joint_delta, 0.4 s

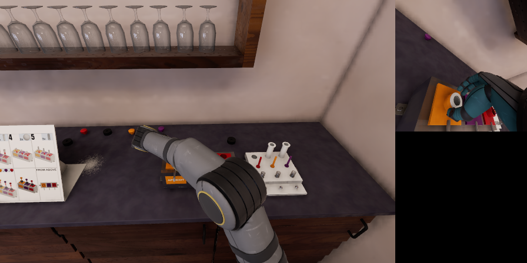R joints -36 30 3 82 -47 64 87, 523 226 141, 2 -11 -99, 86 -50 7, 41, tips 13 13 104, 18 66 105, 3 66 105. Torso joints 578. Base. Camera 25 156 662, 78 -3 -63, -4 -100 0

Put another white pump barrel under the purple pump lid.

R537446495510519502435502t500499500i500502500m500500500 B500500500
